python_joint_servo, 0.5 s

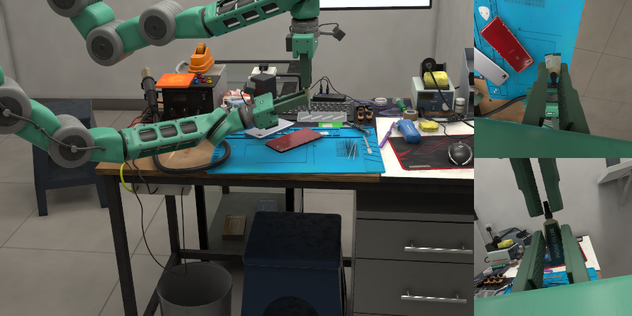R joints -43 18 16 54 43 41 112, 620 194 184, 92 23 31, 25 -97 0, 23. L joints -4 34 63 13 54 -140 60, 616 193 207, 2 1 -100, 4 -100 -1, 15. Torso joints 200. Base. Camera 859 -1281 707, -25 87 -42, 96 26 -5
right.servo_j([-0.755, 0.311, 0.280, 0.934, 0.745, 0.716, 1.961])
right.gripper.move(0.023)
left.servo_j([-0.075, 0.598, 1.093, 0.230, 0.934, -2.451, 1.055])
left.gripper.move(0.015)
torso.move(0.200)
base.move(0.000, 0.000, 0.000)

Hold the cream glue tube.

right.servo_j([-0.755, 0.308, 0.289, 0.927, 0.744, 0.716, 1.962])
right.gripper.move(0.021)
left.servo_j([-0.076, 0.601, 1.079, 0.244, 0.939, -2.462, 1.246])
left.gripper.move(0.000)
